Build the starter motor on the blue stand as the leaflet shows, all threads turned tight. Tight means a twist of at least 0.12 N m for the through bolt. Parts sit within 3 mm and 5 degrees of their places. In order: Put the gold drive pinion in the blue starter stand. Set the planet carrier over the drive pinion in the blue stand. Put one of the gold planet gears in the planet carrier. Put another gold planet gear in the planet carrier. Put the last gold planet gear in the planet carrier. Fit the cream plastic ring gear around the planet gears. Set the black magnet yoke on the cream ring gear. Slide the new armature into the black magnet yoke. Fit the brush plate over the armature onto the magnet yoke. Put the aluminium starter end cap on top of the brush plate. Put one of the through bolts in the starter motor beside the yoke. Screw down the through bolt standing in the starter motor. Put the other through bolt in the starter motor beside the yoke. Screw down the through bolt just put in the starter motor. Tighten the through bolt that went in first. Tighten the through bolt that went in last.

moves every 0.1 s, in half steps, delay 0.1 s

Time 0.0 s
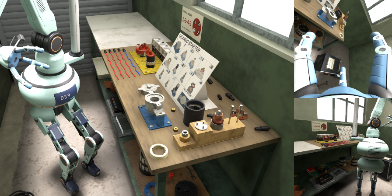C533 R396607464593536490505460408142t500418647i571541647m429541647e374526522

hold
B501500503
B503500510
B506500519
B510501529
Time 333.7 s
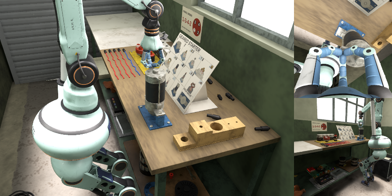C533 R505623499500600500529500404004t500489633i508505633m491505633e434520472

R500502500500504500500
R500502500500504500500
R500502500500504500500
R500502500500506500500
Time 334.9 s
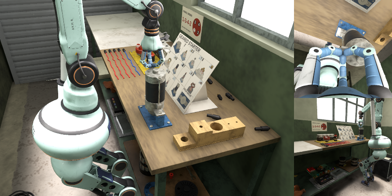C533 R505623499500600500519500402004t500490633i508505633m491505633e434520472

hold
R500502500500504500500
R501500502500508500500
R501500502500508500500
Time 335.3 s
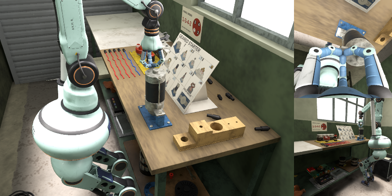C533 R505623499500600500517500402004t500490633i508505633m491505633e434520472

R500502500500508500500
R500502500500510500500
R500500500500510500500
R500500500500508500500
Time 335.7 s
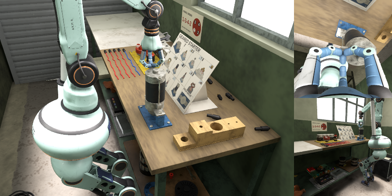C533 R505623499500600500511500401004t500490633i508505633m491505633e434520471

hold
R501502502500504500500i476491478
hold
R500500500500504500500
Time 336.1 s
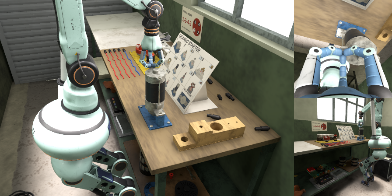C533 R505623499500600500508500400004t500490633i508505633m491505633e434520471

R500500500500506500500
R501502502500508500500
R501502502500508500500
R501500502500508500500
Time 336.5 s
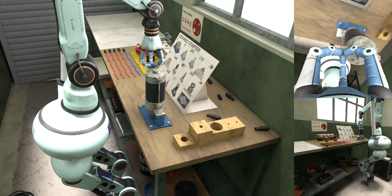C533 R505623499501600500505500400004t500490633i508505633m491505633e434520471

R501500502500500500500
hold
hold
hold
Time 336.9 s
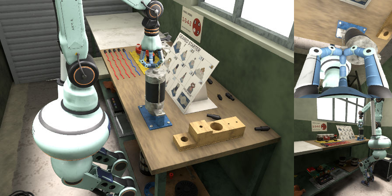C533 R505623499501600500504500400004t500490633i508505633m491505633e434520471

hold
Rt500517486i478489480m521483475
Rt500509494i488495492m511491490
Rt500499500i499500500m501500500
Rt500497500i502501500m498501500
R501502502498496501500t500495500i504502500m496502500
R501502502498468501500i505502500m496502500
R500500500500440500500i504502500
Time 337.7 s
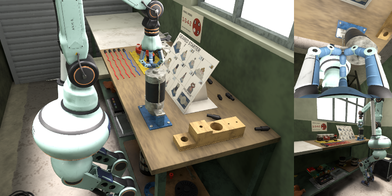C533 R505623500500600499508499400009t500486633i510506633m489506633e434520471

R500498500500428500500m498501500
R500500500500430500500t500506499i495497499m505497499
R500502500501456502500i495497499m505497499
Ri495497499
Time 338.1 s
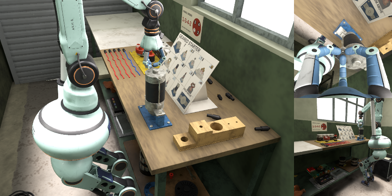C533 R505623500500600500555500416009t500488633i511507633m489506633e434520471

R500502500m501500500
Rt500503497i495497496m506497496
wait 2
Rt500503498
hold
R500500500
hold
Rt500504498
Rt500504497i494497496m506497496
Rt500505497m507496495
Ri493496495m508496495
Rt500506496i492496494m509496494
hold
Rt500507495i491495493m510495492
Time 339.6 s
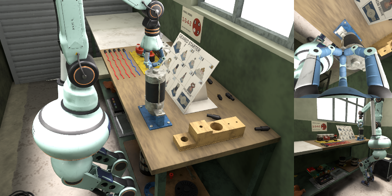C533 R505623500500600500557500418006t500489632i509505633m490505633e434520472

R500500500500502500500i490494492m511494492
R500500500500504500500
R500500500500508500500t500508494i488494491m512493491
R500500500499510498500
R500500500499508498500t500510493i487493490m513493489
